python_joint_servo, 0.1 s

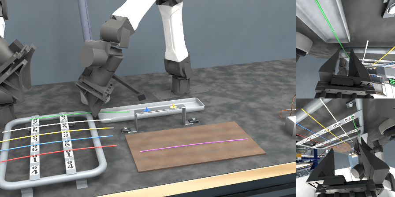R joints -6 -35 126 82 51 -73, 198 -241 993, 16 61 -77, -94 34 7, 75. L joints 63 12 112 39 62 -54, 183 -40 892, -29 -45 -85, 86 -52 -2, 30. Camera 1214 -282 1377, -86 34 -39, 37 93 -2
right.servo_j([-0.110, -0.605, 2.199, 1.429, 0.895, -1.272])
right.gripper.move(0.075)
left.servo_j([1.093, 0.201, 1.948, 0.688, 1.089, -0.940])
left.gripper.move(0.030)

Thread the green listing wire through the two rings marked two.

left.servo_j([1.093, 0.201, 1.948, 0.681, 1.089, -0.936])
